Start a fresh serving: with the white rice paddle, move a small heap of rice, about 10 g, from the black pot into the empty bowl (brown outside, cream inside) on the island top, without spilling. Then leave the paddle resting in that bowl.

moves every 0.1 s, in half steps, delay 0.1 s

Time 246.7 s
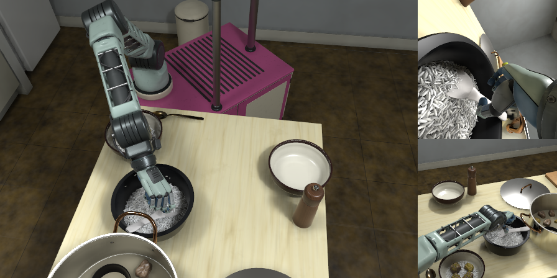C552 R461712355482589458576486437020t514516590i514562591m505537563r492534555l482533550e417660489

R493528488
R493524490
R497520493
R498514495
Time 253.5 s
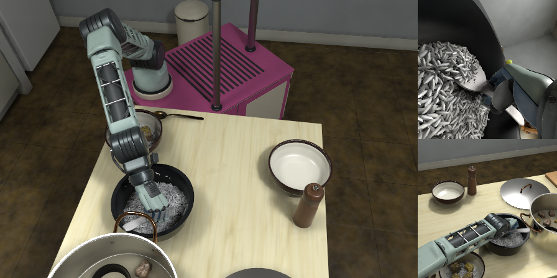C552 R458721351482589458576486437000t514532590i516542591m505537556r492535550l482534545e415664484

hold
R500492504502502499500t500503499i500497499l501500501
R501488506504502498500t501505498i501495498r500500499l501500500
R500484509505502498500t501507497i501494497m500500498r500500498l500501499
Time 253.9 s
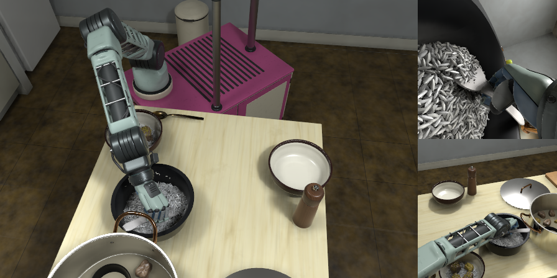C552 R458721351482589459576486436000t514532590i516542591m506537557r492535551l482534546e416664484

R500484509507504497500l500500498
R500482509507504497500r500500498l500500498
R500482509507504495500m500500498r499501498l500501498
R498484510507502495500m500501498l500501499
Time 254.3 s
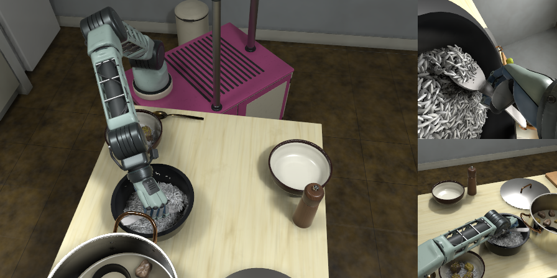C552 R458718352483591463574488434000t514533590i518541591m506537555r492535549l482534544e416663485

R500486509505502498500
hold
hold
hold
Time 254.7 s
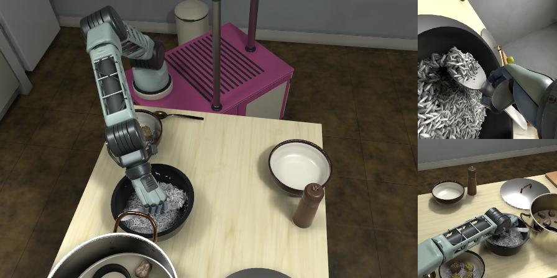C552 R458716354484593467573488432000t514533590i518541591m506538553r491536547l482535543e416663485

hold
hold
hold
Rr500500499
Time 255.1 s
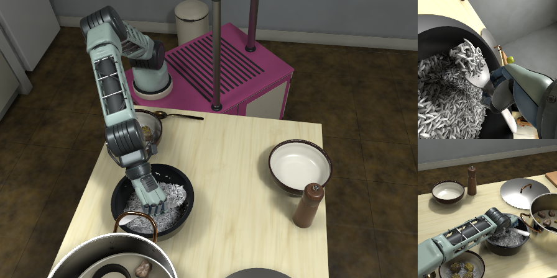C552 R458716354484593467573488432000t514533590i518541591m506538553r491536547l482535543e416663485

Rt501505497m500500499l500500499
Rt501501499i499500499m500500499
Rt500501499m500499502r500500501l500500501
Rt500500499m500499503r500499503l501499502
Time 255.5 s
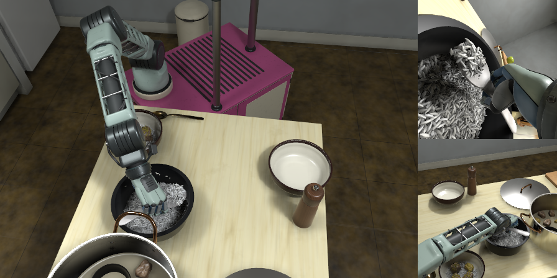C552 R458716354484593467573489432000t514533590i518541591m506538552r491536547l481535542e416663485

Rm500499504l501499503
Ri500499500r500499502
Rr500500501
Rt501502500m500500501r500500501
